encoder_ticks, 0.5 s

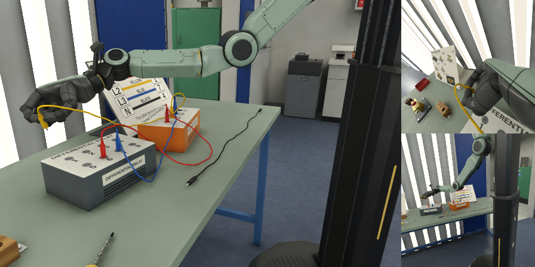R joints -3 40 50 52 -44 13, 862 213 187, 12 86 -50, 98 -18 -6, 0, tips 23 46 127, 25 70 130, 8 54 76, -13 51 68. Torso joints 754. Base. Camera 584 905 400, -11 -93 -34, -99 12 0
2018,2501,2617,2635,1545,2198,0,23,46,127,25,70,130,8,54,76,-13,51,68,754,0,0,2048

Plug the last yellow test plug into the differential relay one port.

2016,2471,2659,2622,1541,2214,0,26,65,116,28,50,118,8,54,76,-13,51,68,754,0,0,2048
